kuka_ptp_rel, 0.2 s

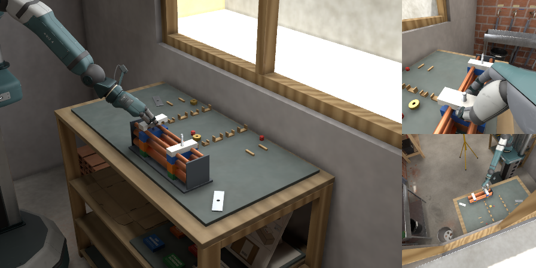R joints -40 44 94 -8 53, 574 481 140, -1 62 -79, 100 1 -1, 13, tips 15 27 124, 16 66 125, 7 45 63. Torso joints 611. Base. Camera 1824 -207 853, -72 51 -47, 58 81 -1

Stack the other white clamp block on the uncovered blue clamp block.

PTP_REL {A1 0.00, A2 0.57, A3 -0.17, A4 -0.37, A5 0.00}
GRIP(0.0)
